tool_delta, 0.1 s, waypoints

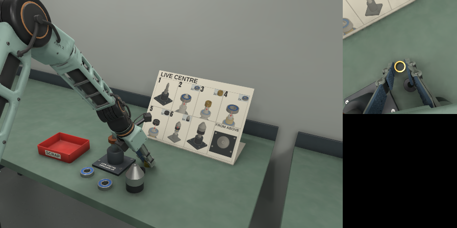R -58 555 827, 36 85 38, 74 -1 -68, 28. Base. Camera 582, 2 41 91, 100 -5 0

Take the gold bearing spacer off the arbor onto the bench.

R499500501500500500515 B500501501
